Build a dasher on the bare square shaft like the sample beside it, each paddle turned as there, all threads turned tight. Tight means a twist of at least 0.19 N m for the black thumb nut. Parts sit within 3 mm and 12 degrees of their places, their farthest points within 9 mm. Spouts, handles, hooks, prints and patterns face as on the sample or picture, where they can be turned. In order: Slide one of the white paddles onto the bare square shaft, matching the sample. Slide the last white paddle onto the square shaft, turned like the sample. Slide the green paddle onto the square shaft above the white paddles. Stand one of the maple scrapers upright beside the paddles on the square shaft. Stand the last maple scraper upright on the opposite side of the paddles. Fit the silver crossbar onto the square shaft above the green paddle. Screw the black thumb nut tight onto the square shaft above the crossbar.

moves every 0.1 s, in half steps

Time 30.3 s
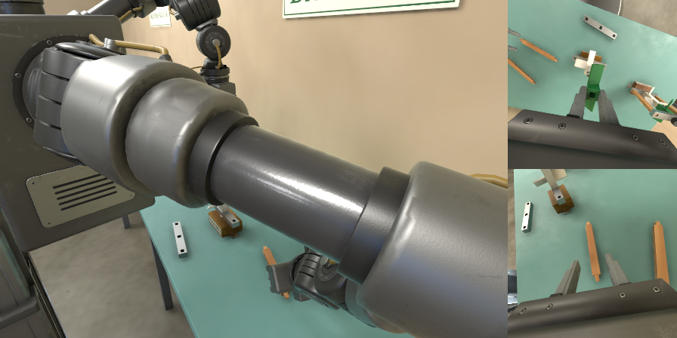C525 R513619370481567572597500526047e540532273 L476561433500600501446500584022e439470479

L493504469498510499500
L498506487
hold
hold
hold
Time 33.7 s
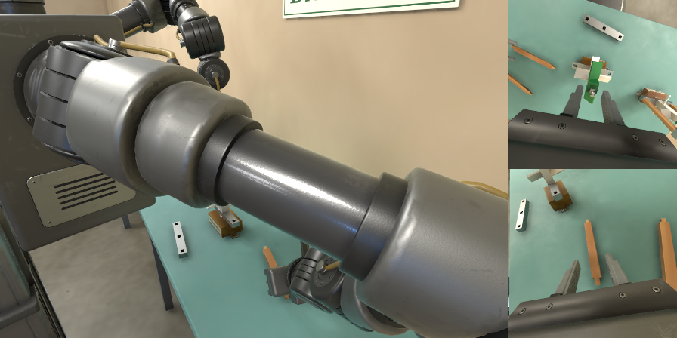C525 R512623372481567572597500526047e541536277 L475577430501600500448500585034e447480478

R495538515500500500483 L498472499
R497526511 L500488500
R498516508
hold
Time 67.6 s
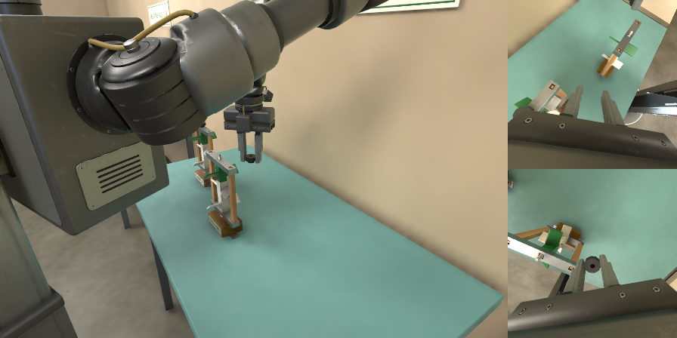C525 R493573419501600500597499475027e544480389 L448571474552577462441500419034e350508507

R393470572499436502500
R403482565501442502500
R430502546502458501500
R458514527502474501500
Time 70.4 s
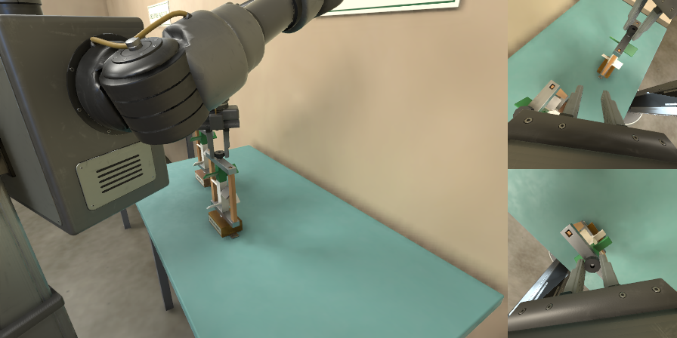C525 R475576431500600500599500511027e527482409 L448571474552577462441500419034e350508507

R500500500500546500492
R500500500500592500500
R500500500500622500500
R500500500500622500504e500500500
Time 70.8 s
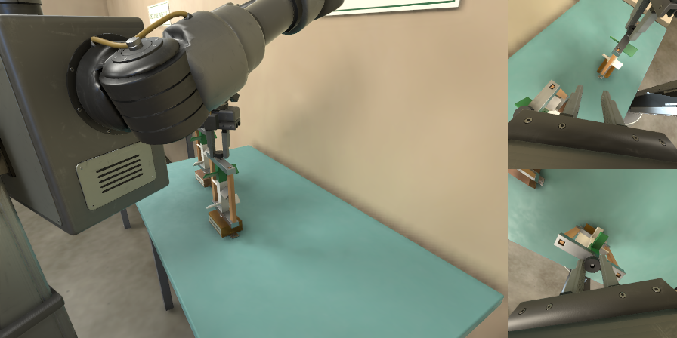C525 R475576431500600500597500474027e527483410 L448571474552577462441500419034e350508507

R501500498500624500500
R501500498500624500500
R500500500500624500500
R500500500500624500500e499502502
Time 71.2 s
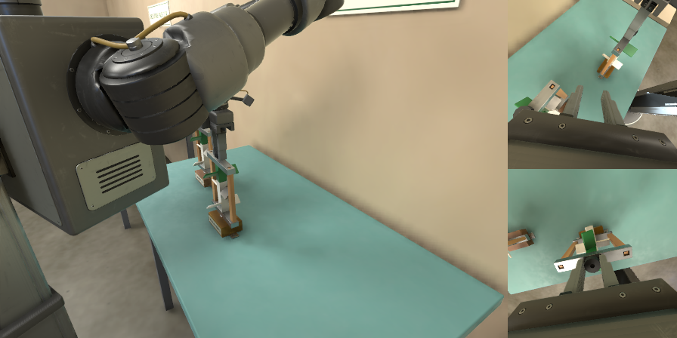C525 R475576431501600500538500408027e527484410 L448571474552577462441500419034e350508507

R498500499500626500500
R498500499500624500500
R498500499500624500500
R500500500500626500500e500502500
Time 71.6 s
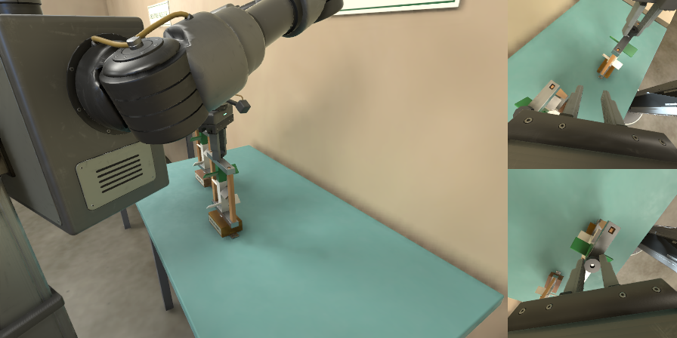C525 R475576431501600499458500409027e527485410 L448571474552577462441500419034e350508507

R500500500500626500500e493480496
R500500500502622501500e492474493
R498500499502606501500
R500500500502586501500
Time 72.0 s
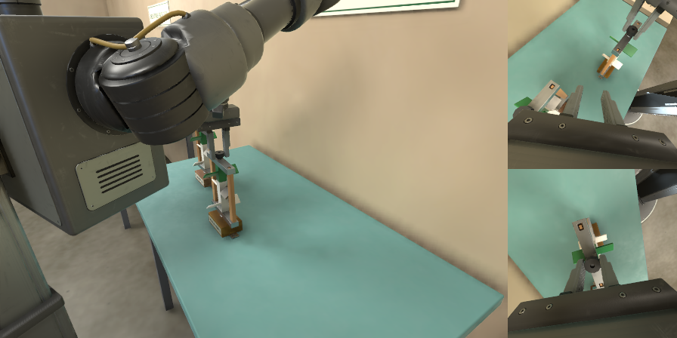C525 R475576431501600499409500459027e526481409 L448571474552577462441500419034e350508507

R500500500501552502500
hold
hold
R498500501500500500500
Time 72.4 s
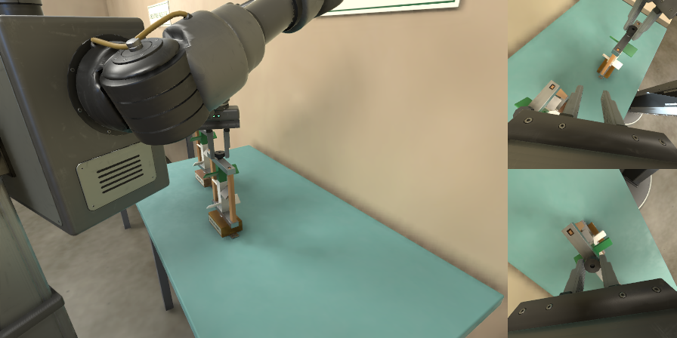C525 R475576430500600499401500489027e526482409 L448571474552577462441500419034e350508507

hold
hold
R500500500
R500500500500474500510
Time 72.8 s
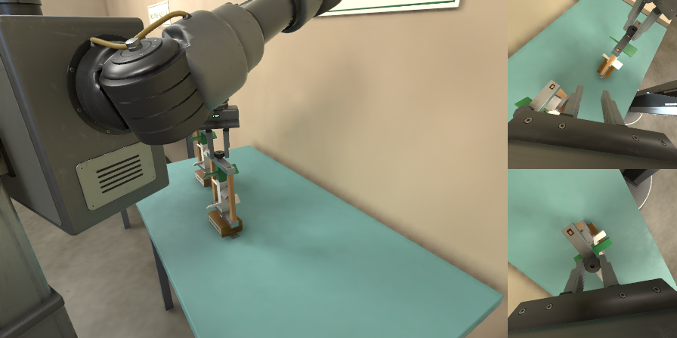C525 R475576431500600499401500489027e526482410 L448571474552577462441500419034e350508507

R500500500500426500508
R500500500500386500500e498492499
R500500500499368502500
R500500500499364502500
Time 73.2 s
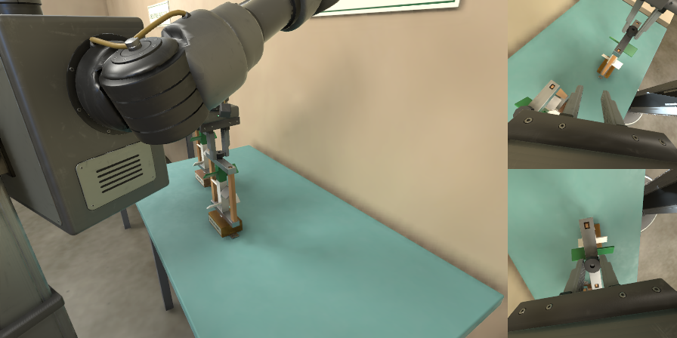C525 R475576431501600499419500442027e526481410 L448571474552577462441500419034e350508507

R500500500500364500500e501494498
R500500500500366500500
R500500500500366500500
R498500499500366500500e501494498
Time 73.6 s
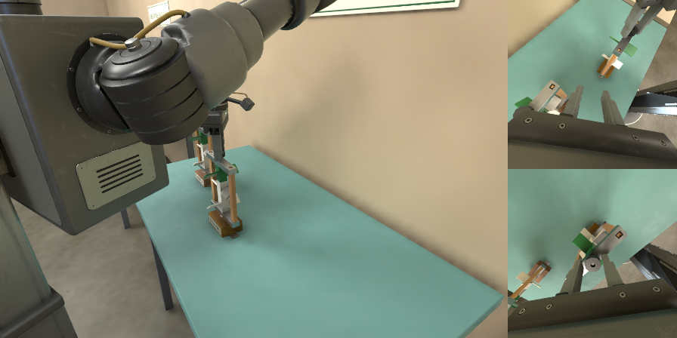C525 R475576431501600500495500400035e525481409 L448571474552577462441500419034e350508507

R501500498500366500500
R501500498500364500500e497490497
R500500500500364500500
R500500500500364500500
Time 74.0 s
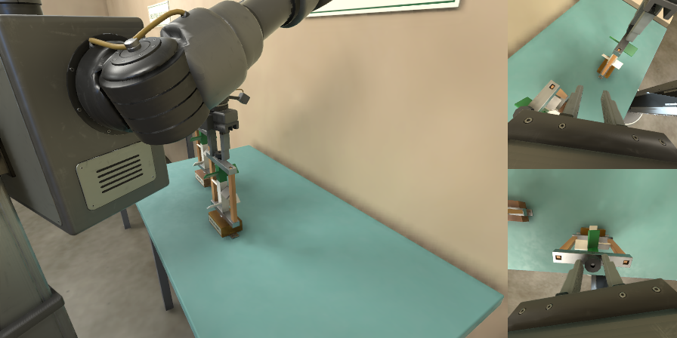C525 R475577431500600500575500434035e525479409 L448571474552577462441500419034e350508507

R500500500500364500500
R500500500500366500500e499494498
R500498500500366500500
R500498500500366500500
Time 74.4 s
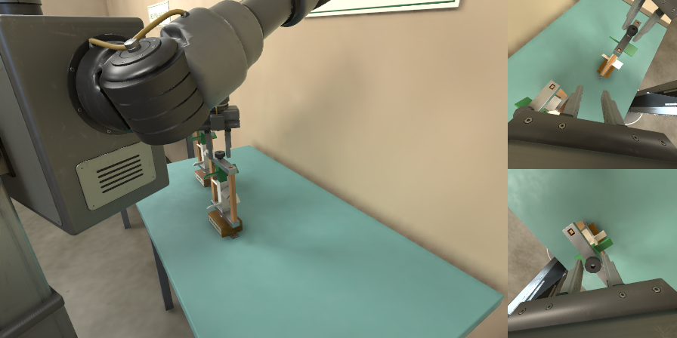C525 R475576431500600501596500528035e525479409 L448571474552577462441500419034e350508507

R500500500498366499500e498496499
R500500500498364499500
R500500500500364500500
R498500499499364502500e498494499
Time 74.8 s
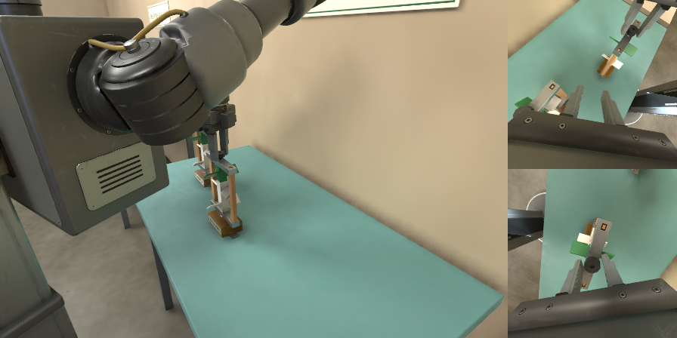C525 R475576431500600500538500592035e525478409 L448571474552577462441500419034e350508507

R501500498500364500500
R501500498500376500500
R501500498500396500500
R500500500500454500485
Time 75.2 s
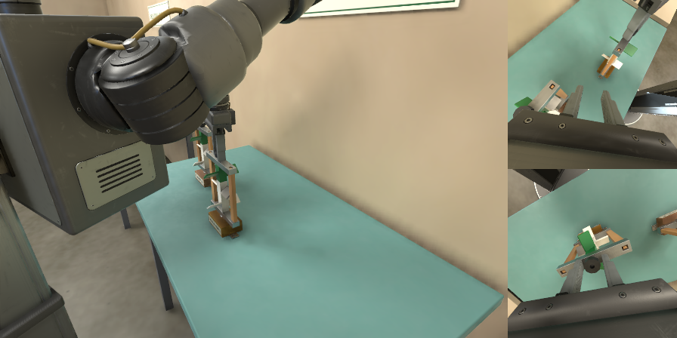C525 R475576431500600500459500591035e524478409 L448571474552577462441500419034e350508507

R500500500500534500500e498498499
R500500500500594500500
R500500500500620500500
R500500500500624500500
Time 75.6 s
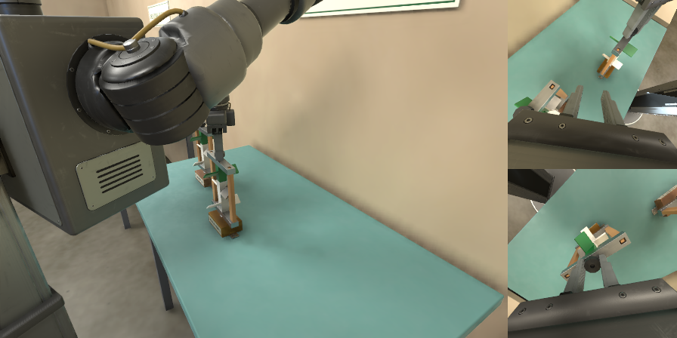C525 R475576431500600500500500600027e524478409 L448571474552577462441500419034e350508507

R500500500500624500500e502502501
R500500500500626500500
R500500500500624500500
R498500499500624500500e502502501
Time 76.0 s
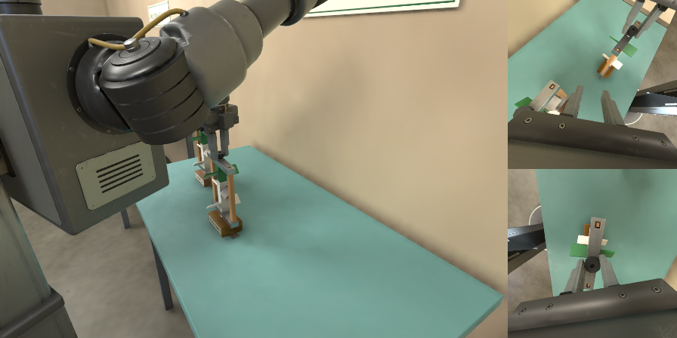C525 R475577431500600500573500568027e525479409 L448571474552577462441500419034e350508507

R500500500500624500500
R500500500502624501500
R500500500502624501500
R498500499502626501500e500502500
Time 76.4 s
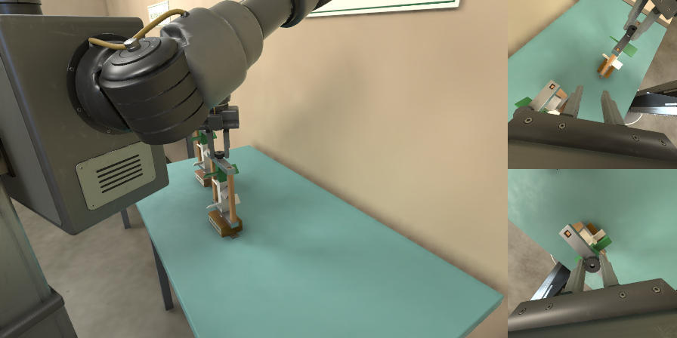C525 R475577431500600500600500493027e525480409 L448571474552577462441500419034e350508507

R500500500500626500500
R500500500502624501500
R500500500502624501500e502502501
R500500500502624501500
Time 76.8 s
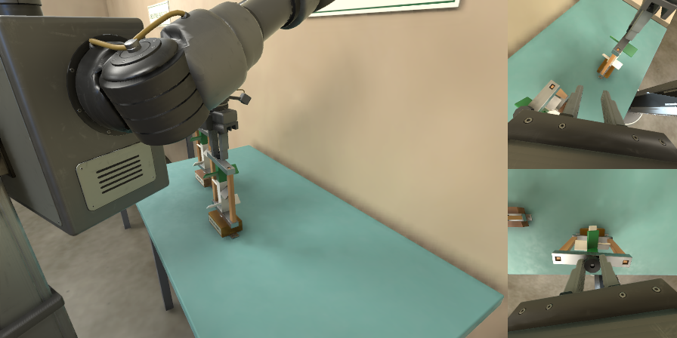C525 R475577431501600500562500422027e525480409 L448570474552577462441500419034e350508507

R499500502502624501500
R498500501500624500500
R499500502500624500500e500502500
R500500500502624501500
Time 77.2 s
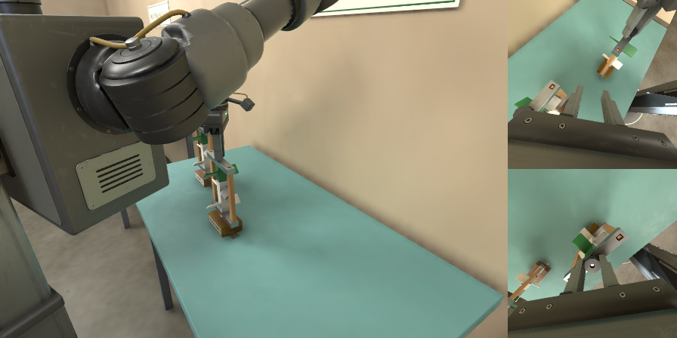C525 R475577431501600499485499401027e525481410 L448571474552577462441500419034e350508507

R500500500502624499500
R498500499502624499500
R500500500502624501500e502502499
R500500500502614501500
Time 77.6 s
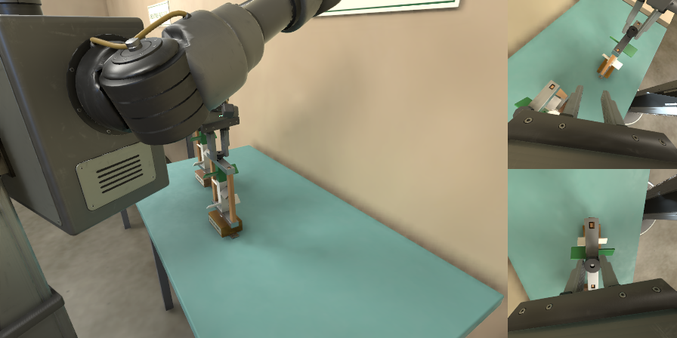C525 R475577431500600499417500444027e526482410 L448570474552577462441500419034e350508507

R500500500500596500500
R500500500500568500500
R500500500500536500500
hold
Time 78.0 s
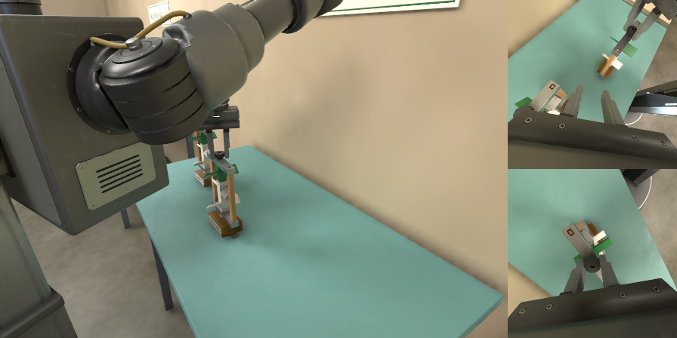C525 R475577431500600499401500489027e526482409 L448571474552577462441500419034e350508507

hold
hold
R500500500500450500510
R500500500500400500508e494492500
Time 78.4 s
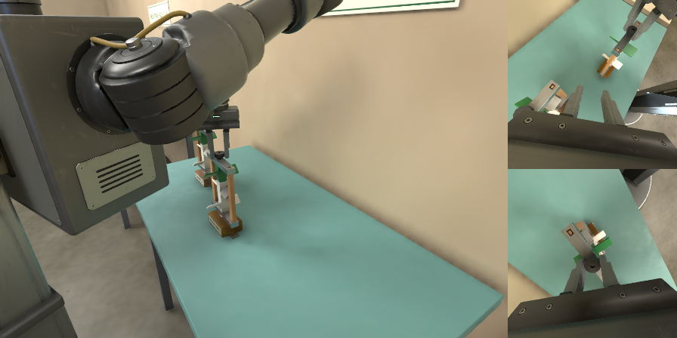C525 R475577431500600499402500482027e526482409 L448571474552577462441500419034e350508507

R500500500500368500500
R500500500500364500500
R500500500500366500500
R500500500500366500500e496492501
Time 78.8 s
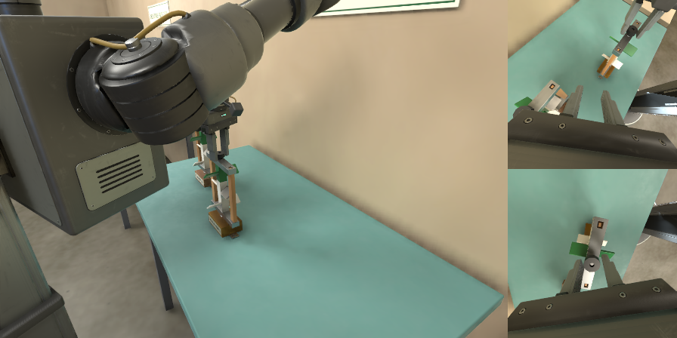C525 R475577431500600499452500412035e526482410 L448571474552577462441500419034e350508507

R500500500500364500500
R500498500500364500500
R500500500500366500500e499494498
R500500500500366500500
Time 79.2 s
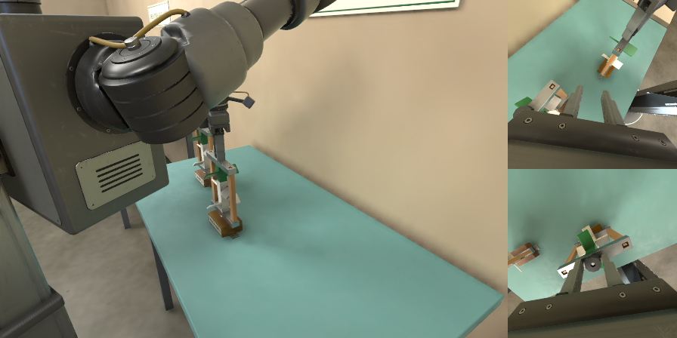C525 R475577431500600500538500407035e525480409 L448571474552577462441500419034e350508507

R501500498500364500500
R501500498500364500500
R500500500500364500500e499494498
R500500500500364500500
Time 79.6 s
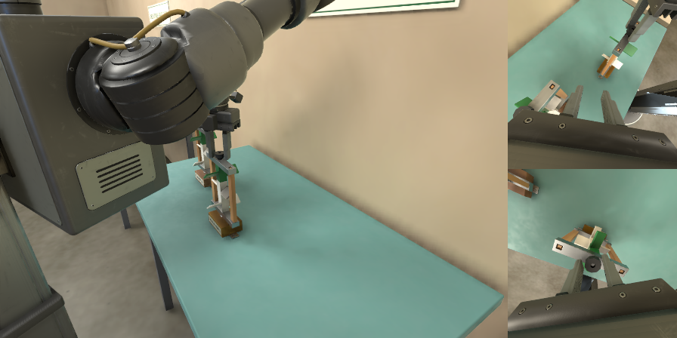C525 R475577431500600500596500472035e525480409 L448571474552577462441500419034e350508507

R500498500500364500500
R500498500500364500500e501494498
R500500500500366500500
R500500500500366500500
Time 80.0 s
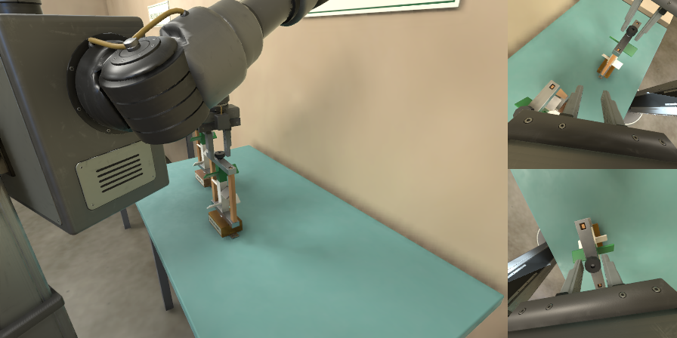C525 R475577431500600500588500548035e525479409 L448570474552577462441500419034e350508507

R500500500500366500500e499496498
R500500500500364500500
R500500500500364500500
R499500498498368499500e496494501
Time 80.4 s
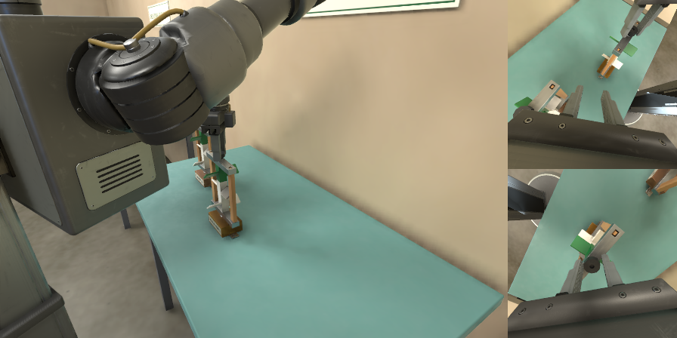C525 R475577431500600500506500600035e525478409 L448571474552577462441500419034e350508507

R501500498498386499500
R500500500500420500485
R500500500500498500500
R500500500500574500500
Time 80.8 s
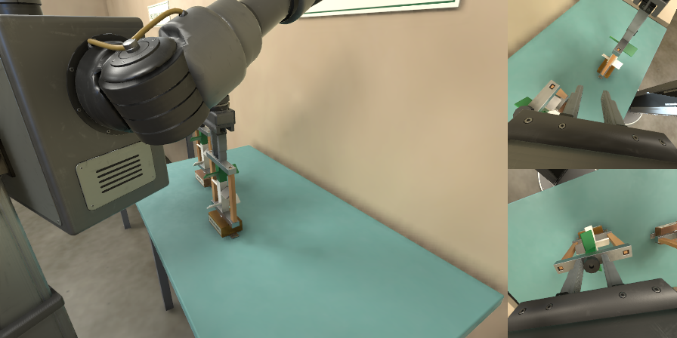C525 R475577431500600500457500590028e524478409 L448571474552577462441500419034e350508507

R500500500500622500500e502502501
R500500500500634500500
R500500500500636500500
R500500500500636500500e502502501
